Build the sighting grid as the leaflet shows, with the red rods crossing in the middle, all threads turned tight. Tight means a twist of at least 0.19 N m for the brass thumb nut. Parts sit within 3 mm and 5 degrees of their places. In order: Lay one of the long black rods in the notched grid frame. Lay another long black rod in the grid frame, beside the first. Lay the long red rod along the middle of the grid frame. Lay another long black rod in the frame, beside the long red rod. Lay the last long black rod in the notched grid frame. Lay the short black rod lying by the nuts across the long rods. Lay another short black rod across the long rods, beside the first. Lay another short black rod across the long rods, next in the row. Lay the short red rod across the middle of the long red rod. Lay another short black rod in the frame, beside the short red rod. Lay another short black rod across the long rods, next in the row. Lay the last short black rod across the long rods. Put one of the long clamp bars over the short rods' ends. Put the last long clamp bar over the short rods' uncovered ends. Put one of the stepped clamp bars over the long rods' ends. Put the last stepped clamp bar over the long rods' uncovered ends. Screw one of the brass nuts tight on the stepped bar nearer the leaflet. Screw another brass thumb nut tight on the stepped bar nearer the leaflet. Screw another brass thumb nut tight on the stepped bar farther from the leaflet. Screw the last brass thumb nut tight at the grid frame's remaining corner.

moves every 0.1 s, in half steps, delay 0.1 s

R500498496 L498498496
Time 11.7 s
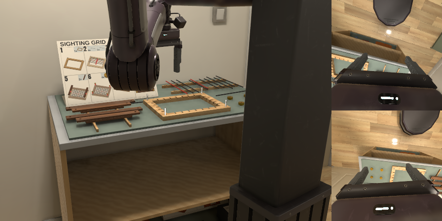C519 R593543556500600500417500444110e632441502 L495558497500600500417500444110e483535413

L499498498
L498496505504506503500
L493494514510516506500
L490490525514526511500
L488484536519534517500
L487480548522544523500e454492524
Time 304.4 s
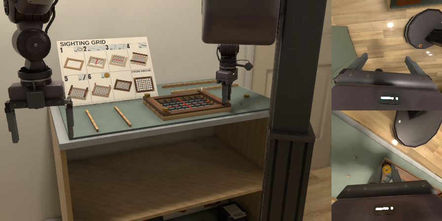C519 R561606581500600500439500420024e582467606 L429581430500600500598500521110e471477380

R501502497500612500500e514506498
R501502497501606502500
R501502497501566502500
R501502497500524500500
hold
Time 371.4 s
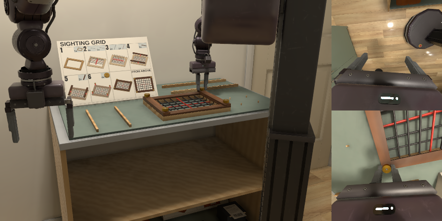C519 R541606630500600500403500475025e578474609 L429580430500600500598500521110e471477380

hold
hold
R504496498
R504488498
R501476497
R494458496500492500500
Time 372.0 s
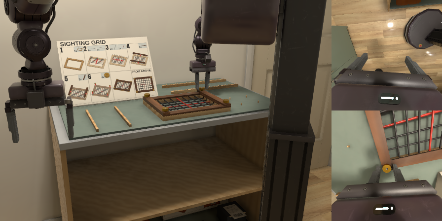C519 R541605630500600500403500476036e578473608 L429580430500600500598500521110e471477380

R486442493500484500500
R470434488500468500500
R454434482500452500540e494466492
R445440482500442500540
R444450480500440500540
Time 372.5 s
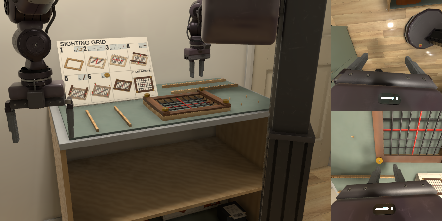C519 R533589627500600500414500449036e578463606 L429581430500600500598500521110e471477380

R450460484500448500540
R463470487500460500540
R478480491500472500540
R488486493500484500540
R494492496500494500529
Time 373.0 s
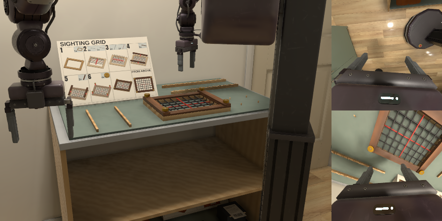C519 R522581624500600500441501420088e576462606 L429581430500600500598500521110e471477379

R499498498500498500500
hold
hold
hold
hold
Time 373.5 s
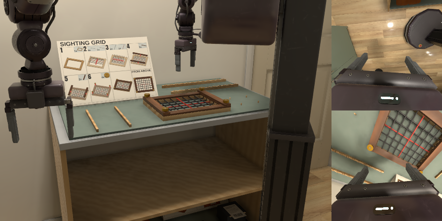C519 R522580624501600500442500418110e576462606 L429580430500600500598500521110e471477379

hold
hold
hold
hold
hold
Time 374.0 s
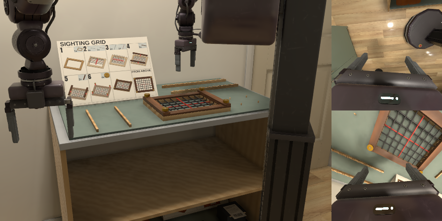C519 R522580624501600500442500418110e576462606 L429581430500600500598500521110e471477379

done
